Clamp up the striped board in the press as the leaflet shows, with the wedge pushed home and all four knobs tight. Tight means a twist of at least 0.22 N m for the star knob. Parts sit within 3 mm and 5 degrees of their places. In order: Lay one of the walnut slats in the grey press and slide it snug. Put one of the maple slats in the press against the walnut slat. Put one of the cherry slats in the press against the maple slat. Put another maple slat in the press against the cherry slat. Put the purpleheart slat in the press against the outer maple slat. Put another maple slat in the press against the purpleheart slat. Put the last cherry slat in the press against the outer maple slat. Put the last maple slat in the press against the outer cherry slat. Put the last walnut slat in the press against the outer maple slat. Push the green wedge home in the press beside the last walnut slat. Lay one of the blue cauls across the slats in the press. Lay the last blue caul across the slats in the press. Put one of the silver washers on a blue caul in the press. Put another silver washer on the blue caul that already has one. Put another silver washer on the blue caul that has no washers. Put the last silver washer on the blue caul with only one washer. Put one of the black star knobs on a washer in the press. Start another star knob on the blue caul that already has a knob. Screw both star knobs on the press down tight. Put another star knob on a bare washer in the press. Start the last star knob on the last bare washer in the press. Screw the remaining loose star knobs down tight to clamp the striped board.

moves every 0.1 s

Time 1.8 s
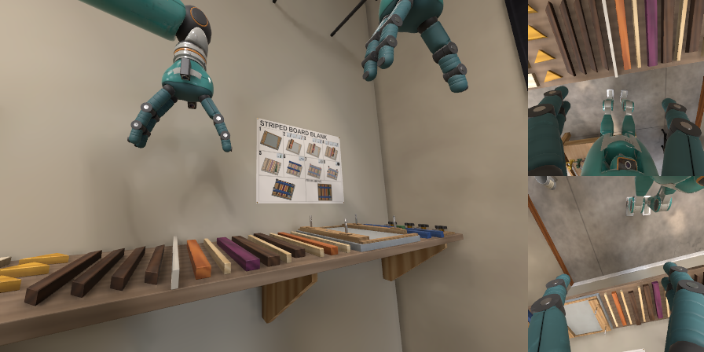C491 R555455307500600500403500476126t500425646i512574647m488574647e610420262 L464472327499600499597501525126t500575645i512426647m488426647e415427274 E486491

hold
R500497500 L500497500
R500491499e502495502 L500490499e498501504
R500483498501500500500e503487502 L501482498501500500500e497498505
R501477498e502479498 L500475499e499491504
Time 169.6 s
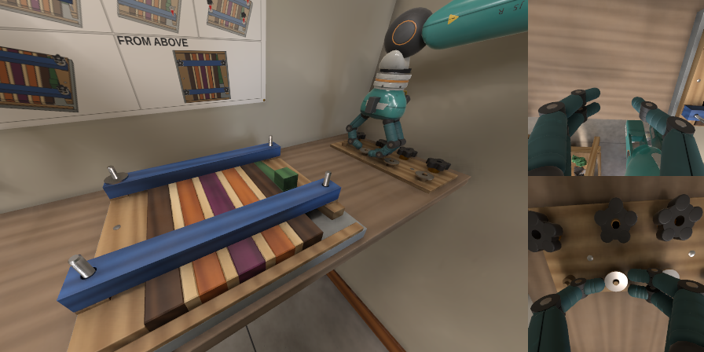C533 R566550354500600500548500412026t500478630i512521631m488522631e613474299 L413521261500600500588500547044t500531645i512470647m488470646e381430201 E478533

Rt500503500i500495500m500495500
Ri500495500m500495500
Rt500502500i500495500m500495500
Rt500499499i500499499m500499499
Rt500501498i500499499m500499499
Rt500502498i500498499m500498499
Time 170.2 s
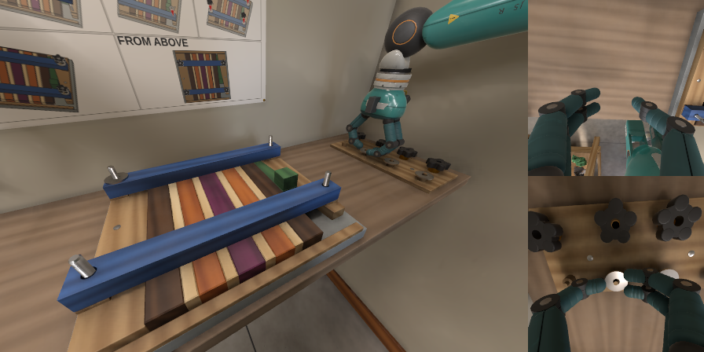C533 R566550354500600500548500412021t500479629i512517630m488517630e613474299 L413521261500600500588500547044t500531645i512470647m488470646e381430201 E478533

Rm500499499
R500498500t500503499i500497499m500497499
R500495500
R499487500
R499479499t500504499
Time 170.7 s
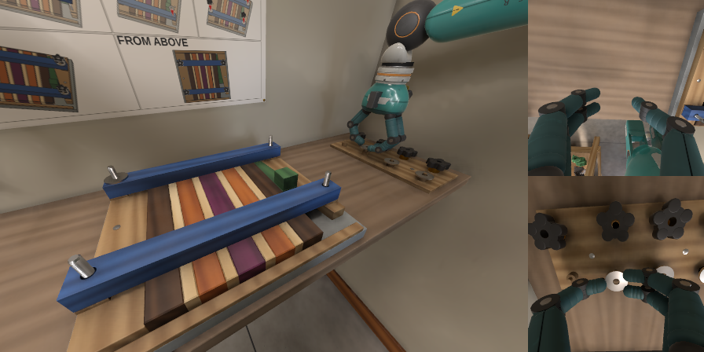C533 R566546354500600500548500412020t500480629i512516630m488516630e613473299 L413521261500600500588500547044t500531645i512470647m488470646e381430201 E478533

R491473497
R478471494
R466472492
R459475490
R457479489499500500500
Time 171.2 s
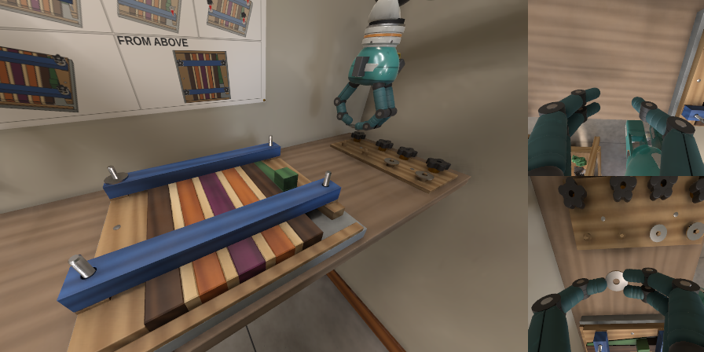C533 R550532350500600500548500412019t500480630i512516630m488517630e609469302 L413521261500600500588500547044t500531645i512470647m488470646e381430201 E478533

R455485489
R453491488
R452496488
R452500488
R451501488
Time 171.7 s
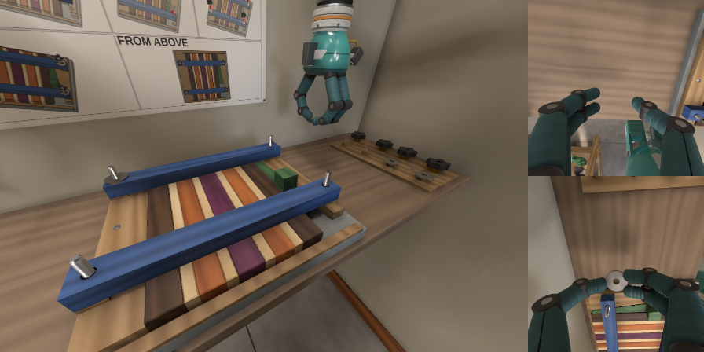C533 R525529344500600500548500412019t500480630i512516630m488517630e593471310 L413521261500600500588500547044t500531645i512470647m488470646e381430201 E478533

R453502488
R455501489
R462501491
R473501493
R485501496
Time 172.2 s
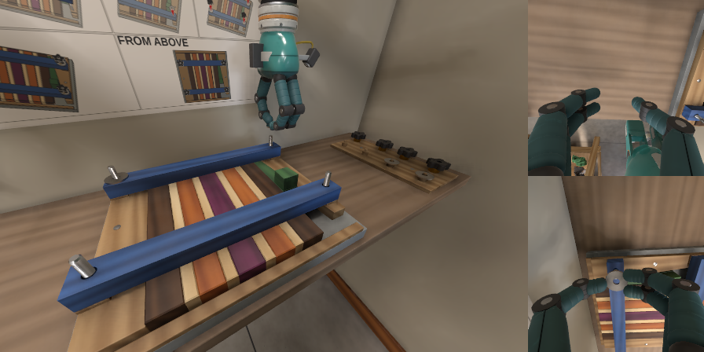C533 R506529339500600500548500412019t500480630i512516630m488517630e576474314 L413521261500600500588500547044t500531645i512470647m488470646e381430201 E478533

R494500499
hold
hold
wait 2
R501505500
R501510500
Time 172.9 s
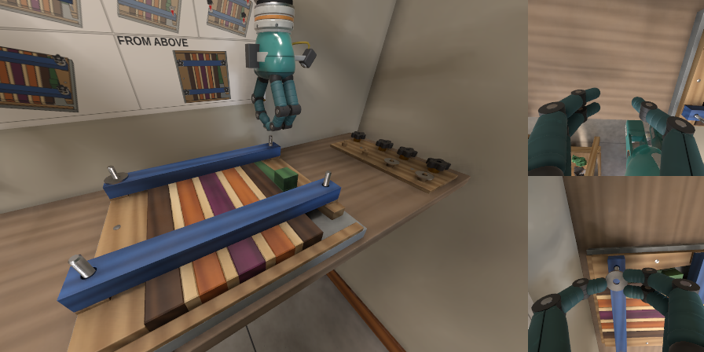C533 R504530339500600500548500412019t500480630i512516630m488517630e575475315 L413521261500600500588500547044t500531645i512470647m488470646e381430201 E478533

R500511500
R500510500
R500511500
R500512500
R500511500
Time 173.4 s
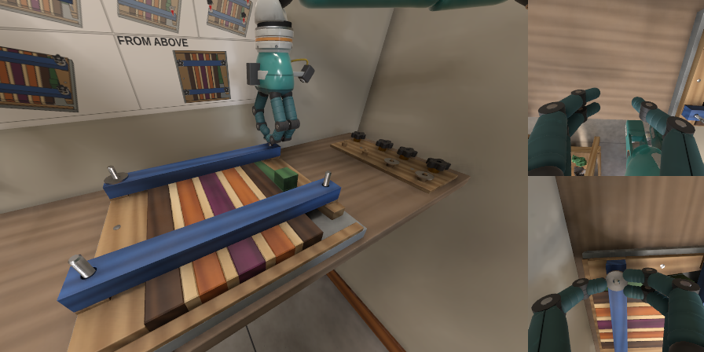C533 R504535338500600500548500412019t500480630i512516630m488517630e575478314 L413521261500600500588500547044t500531645i512470647m488470646e381430201 E478533

R500510500
R500506500
hold
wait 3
Rt500502499i500499500m500499500
Rt500500499i500499500m500499500
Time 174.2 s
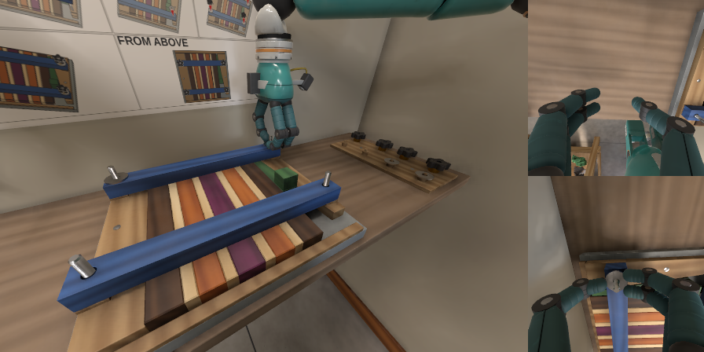C533 R504539338500600500548500412019t500480630i512517630m488517630e575479314 L413521261500600500588500547044t500531645i512470647m488470646e381430201 E478533

Rt500498500i500502500m500502500
Rt500497500i500503500m500503500
Rt500496500i500505500m500505500
Rt500494500i500507500m500507500
Rt500496500i500506500m500506500
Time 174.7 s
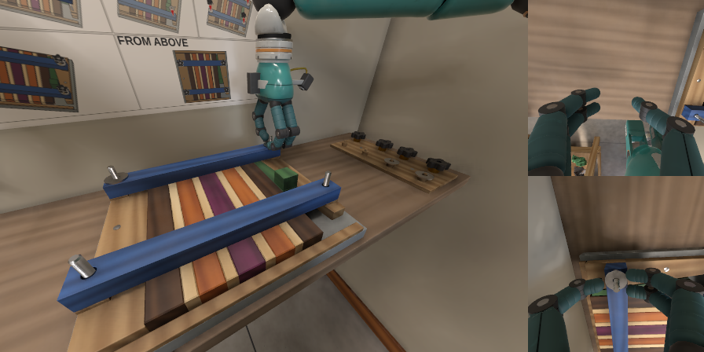C533 R504539338500600500548500412026t500476630i512520631m488520631e575479314 L413521261500600500588500547044t500531645i512470647m488470646e381430201 E478533

hold
hold
hold
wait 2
R500496500
R500488500
